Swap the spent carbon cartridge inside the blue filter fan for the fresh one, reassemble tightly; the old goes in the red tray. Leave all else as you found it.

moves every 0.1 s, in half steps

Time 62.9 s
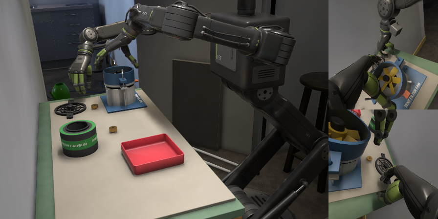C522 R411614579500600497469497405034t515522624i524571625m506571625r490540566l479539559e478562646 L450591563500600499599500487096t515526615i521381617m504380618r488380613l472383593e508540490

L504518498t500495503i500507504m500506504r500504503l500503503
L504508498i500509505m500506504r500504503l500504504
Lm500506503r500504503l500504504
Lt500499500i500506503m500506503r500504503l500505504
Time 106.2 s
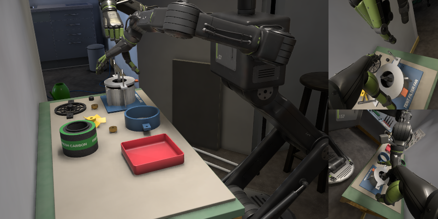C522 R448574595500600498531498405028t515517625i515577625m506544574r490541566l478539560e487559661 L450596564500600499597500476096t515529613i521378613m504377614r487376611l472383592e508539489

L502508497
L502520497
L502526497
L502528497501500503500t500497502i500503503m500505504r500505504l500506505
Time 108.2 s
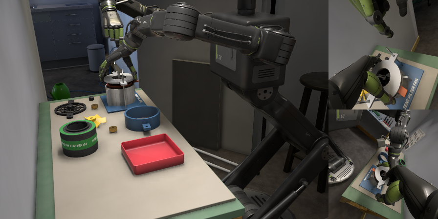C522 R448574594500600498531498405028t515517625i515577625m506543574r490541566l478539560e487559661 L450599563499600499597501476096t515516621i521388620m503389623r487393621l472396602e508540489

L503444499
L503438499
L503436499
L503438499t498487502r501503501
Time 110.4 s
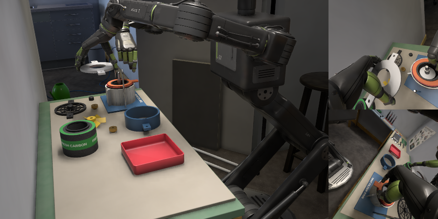C522 R462593571500600500531500405014t515527624i516568625m506543573r490540566l479539559e484564657 L436582531500600499597500477096t515516621i521389621m504389623r488393621l472396602e515539472

R516514477500500500500t500496501 L477542437
L480552444502498501500
R504500498l500500499 L483562455r501504502
R503498499 L485574463e499538486
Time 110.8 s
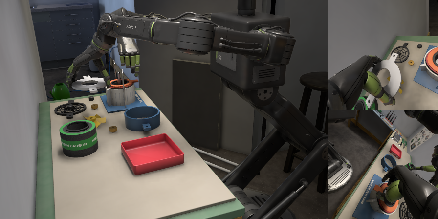C522 R464595568500600500531500405019t515523625i515571626m506543574r490540567l479539560e484565656 L431594519500600500597500477096t515517621i521389621m504389623r487393622l472396602e515547467

L490580473r501506502
L495582481500498500500
L500572488
L501552494500500500500
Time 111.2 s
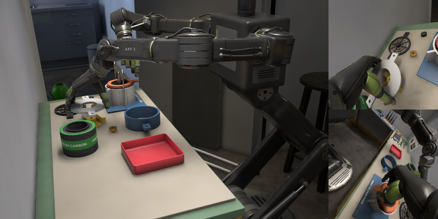C522 R464595568500600500531500405019t515523625i515571626m506543574r490540567l479539559e484565656 L429611515500600500598500478096t515517621i521389621m504389623r488394622l472396602e515555465

L501528498
L502510501
hold
hold
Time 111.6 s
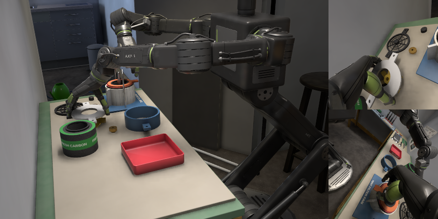C522 R464595568500600500531500405019t515523625i515571626m506543574r490540567l479539559e484565656 L429615515500600500598500478096t515517621i521389621m504389623r488394622l472396602e514558465

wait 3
L504496498
hold
hold
L501496498
hold
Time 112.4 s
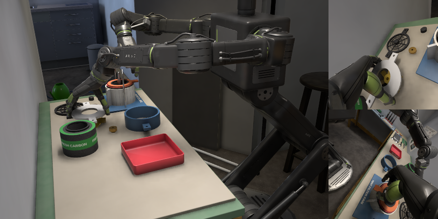C522 R464595568500600500531500405019t515523625i515571626m506543574r490540567l479539559e484565656 L429615515500600500598500478096t515517621i521389621m504389623r488394622l472396602e514558465

hold
Lt499489502i500514504m500510502r500505501
hold
hold
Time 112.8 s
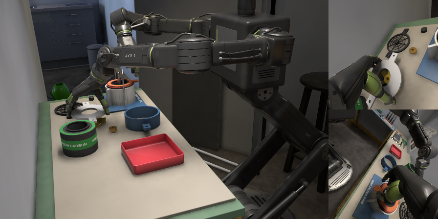C522 R464595568500600500531500405019t515523625i515571626m506543574r490540567l479539559e484565656 L429615515500600500598500478096t516517621i521389621m504389623r487394622l472396602e514558465

R504516498 L506508501
R503532495501502503500t500506500i500493500 L510520503498500499500
R502536497 L509524501
R501526498t500505500i500493500 L504520500e498504503
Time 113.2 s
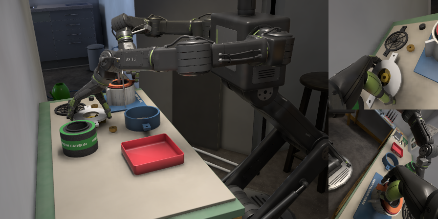C522 R464602567499600500530500405011t515528625i515565626m506543574r490540567l479539559e484567656 L430619515501600499598499478096t516517621i521389621m504389623r487394622l472396602e514559465

R503514499t500505500i501493500 L501514498
Rt500504500i501493500 L501508498t497492502i500511504m500507502r501503501
Rt500505500i501492500 Lt499497501i500504502m500502501r500501500
Rt500506499i501492499 Lt500501499i500499499m500499499r500499499l500499499
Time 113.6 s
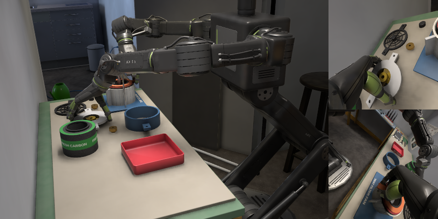C522 R464603567499600500530500405006t515530625i516560627m506543574r490540567l479539559e484568657 L430621515501600499597499478096t516518620i521388621m504389624r487394622l472395602e514560465

Rt500507499i501490498 Lt500503498i500497498m500497498r500497498l500497498
Rt500505499i501492498 Lt498504497i500495496m500495496r500495497l500496497
Rt500509497i501488496m500500499r500500498 L503496499t501511493i500488491m500488491r500488492l499487490
Rt501514496i502484495m500500497r500500497l501500497 Lt499509495i500492495m500491493r500490494
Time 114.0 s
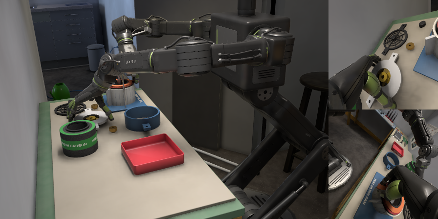C522 R464603567499600500530500405006t515530625i516557627m506543574r490540565l479539559e484568657 L430621515501600499598499478096t516527615i521379614m504379617r487384616l472389597e514560465

Rt501516495i503483494r500500497 Lt497505497i500496498r500490493
Rm500500497r500500497 Lt499501499r500494496l499495496
Rm500500497r500500497l501500497 Ll499496496
Rm500500497r500500497 L503496499
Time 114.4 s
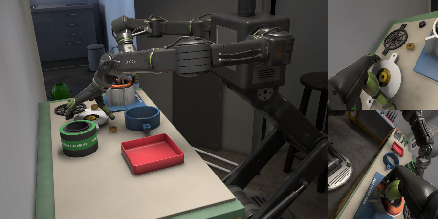C522 R464603567499600500530500405004t515530625i516557627m506543570r490540561l479539555e484568657 L430621515501600499598499478096t515529613i521378614m504377614r487377611l471382591e514559465

R503488499m501500497r500500497l500500498 L503486499l500498498
R503476499m501500497r500500497l500500498 L503478499
R504462498m500500497l500501498 L503472499
R503452499m500500497r500501498 L503474499
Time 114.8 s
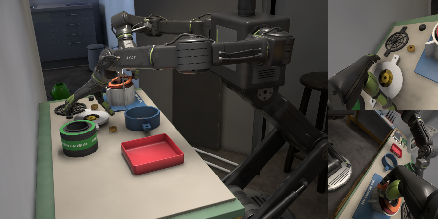C522 R464597567499600500530500405004t515531625i516557627m507544566r490540558l479540552e484567656 L430617515501600499598499478096t515529613i521378614m504377614r487377611l471380590e514558465

R501444498m500500497l500501499 L503482499
R501438498m500501498l500501499
R502436497r499501499e494468490
R504436498m500501499l500501499
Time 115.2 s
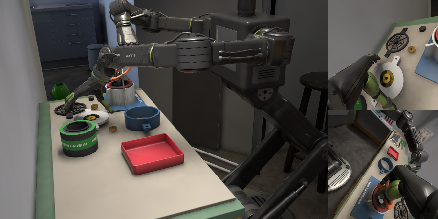C522 R464585567499600500530500405005t515531625i517557627m507544563r490541557l479541551e483561654 L430616515501600499598499478096t515529613i521378614m504377614r487377611l471380590e514557465

R503448499r500501499
R503462499r500501499
R501480498
R501492498r500501499
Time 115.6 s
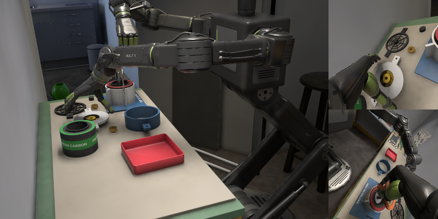C522 R464578567499600500530500405005t515531625i517557627m507545563r490542556l478542551e482558653 L430616515501600499598499478096t515529613i521378614m504377614r487377611l471380590e514557465

hold
hold
hold
hold
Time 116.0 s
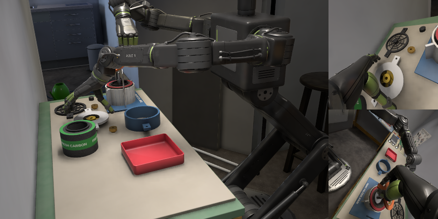C522 R464578567499600500530500405005t515531625i517557627m507545563r490543556l478542551e482558653 L430616515501600499598499478096t515529613i521378614m504377614r487377611l471380590e514557465

hold
hold
R503480502500508500500 L504480500t500498501i500503502m500503502r500502502l501502502
R500460507500516500500 L506458506i500502501m500501500r500504503l501504504
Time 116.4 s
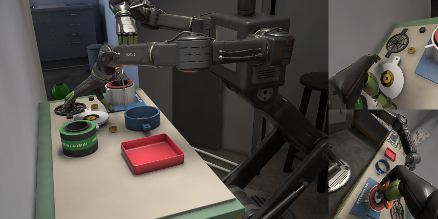C522 R464576568499600500526500403005t515531625i517557627m507545563r490543556l478542551e482557653 L430613516501600499598499478096t515528614i521379615m504378615r487378612l471382591e515557465

R497452521500520500500 L511436521500498500500t500492504i500504502m500502501
R492456537500524500500 L520426537t500498501i500501500m500501500e501454514
R484472558500528500500 L525420552500498500500t500495503i500504502m500502501
R480492574502532501500 L527422560500496500500t500489505i500507504m500504502
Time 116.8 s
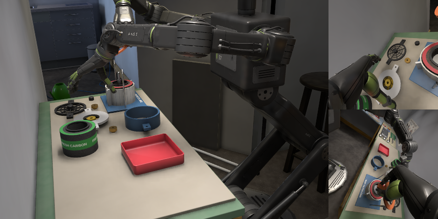C522 R461569578499600500507500400005t515531625i517557627m507545563r490543556l478542551e486554659 L434598524501600499598499480096t515523617i521383616m504380616r487381614l472384594e515548467

R476512584502536501500 L529428566500496500500t500501499i500498499m500499500
R475524585500538500500 L532432568t500496501i499500500m500501501
R477532582500536500500 L534436571500498500500t500506497i500497499m500500501
R480532574502534501500 L534440571502496501500i500499500e496456546
